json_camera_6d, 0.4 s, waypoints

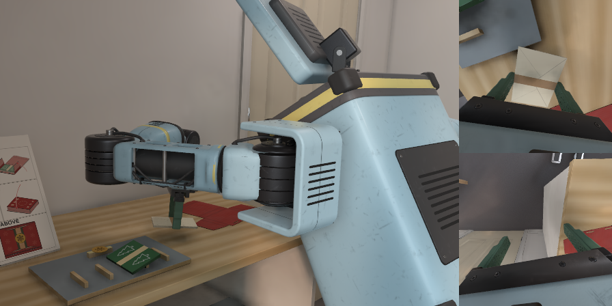R 244 60 1469, -3 98 19, -56 14 -82, 110. L -146 177 1200, -11 99 12, -24 -14 96, 81. Base. Camera 450, 4 -98 -18
{"right": {"position": [0.244, 0.060, 1.469], "rotation": [0.829, 0.132, -0.544, -0.558, 0.137, -0.818], "gripper": 0.110}, "left": {"position": [-0.146, 0.177, 1.200], "rotation": [-0.965, -0.082, -0.249, -0.236, -0.143, 0.961], "gripper": 0.081}, "base": [0.000, 0.000, 0.000]}

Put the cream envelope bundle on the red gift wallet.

{"right": {"position": [0.245, 0.060, 1.470], "rotation": [0.829, 0.132, -0.544, -0.558, 0.136, -0.818], "gripper": 0.110}, "left": {"position": [-0.085, 0.146, 1.274], "rotation": [-0.847, 0.006, -0.532, -0.526, -0.152, 0.837], "gripper": 0.071}, "base": [0.000, 0.000, 0.000]}
